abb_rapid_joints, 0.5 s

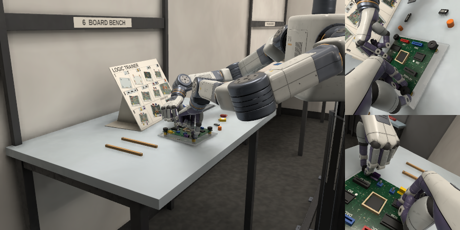R joints 37 51 -48 94 103 -49 -39, 523 -168 34, -7 37 -93, 54 80 28, 0, tips 21 44 80, 17 50 125, 6 43 75, -10 40 66, -22 39 60. L joints 71 25 -92 104 62 -49 15, 460 -60 38, 0 0 -100, -36 93 1, 6, tips 14 -31 125, 18 -60 126, 7 -45 74, -10 -41 66, -22 -39 59. Torso joints 675. Base. Camera 573 1092 433, -3 -96 -27, -100 3 0
T_ROB_R: MoveAbsJ [36.5,51.5,-48.4,94.0,103.2,-49.2,-39.3], vmax, fine, tool0;
T_ROB_R: g_MoveTo 0.0;
T_ROB_R: Set_thumb [20.8,44.3,80.1];
T_ROB_R: Set_index [16.9,49.7,125.1];
T_ROB_R: Set_middle [5.8,43.2,74.5];
T_ROB_R: Set_ring [-10.0,39.9,65.9];
T_ROB_R: Set_little [-22.4,38.9,59.8];
T_ROB_L: MoveAbsJ [70.6,25.2,-92.0,104.1,61.9,-48.7,14.7], vmax, fine, tool0;
T_ROB_L: g_MoveTo 6.4;
T_ROB_L: Set_thumb [13.7,-30.8,124.5];
T_ROB_L: Set_index [17.5,-60.0,125.8];
T_ROB_L: Set_middle [6.8,-44.5,74.4];
T_ROB_L: Set_ring [-10.1,-41.5,66.1];
T_ROB_L: Set_little [-21.8,-39.3,59.3];
Set_torso [675.1];
Set_base [0.0,0.0,0.0];

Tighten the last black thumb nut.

T_ROB_R: MoveAbsJ [36.2,50.5,-49.1,92.3,102.7,-49.3,-40.3], vmax, fine, tool0;
T_ROB_R: Set_thumb [21.6,44.2,80.7];
T_ROB_R: Set_index [14.8,61.8,127.1];
T_ROB_R: Set_middle [5.8,43.2,74.4];
T_ROB_R: Set_ring [-9.9,40.2,66.6];
T_ROB_R: Set_little [-22.3,39.2,59.8];
T_ROB_L: MoveAbsJ [70.6,25.0,-92.0,103.3,62.6,-48.5,14.0], vmax, fine, tool0;
T_ROB_L: g_MoveTo 0.0;
T_ROB_L: Set_thumb [9.2,-46.5,122.5];
T_ROB_L: Set_index [23.2,-45.1,121.7];
T_ROB_L: Set_middle [6.7,-44.6,74.3];
T_ROB_L: Set_ring [-10.2,-41.5,66.3];
T_ROB_L: Set_little [-21.6,-39.3,59.3];
Set_torso [674.3];
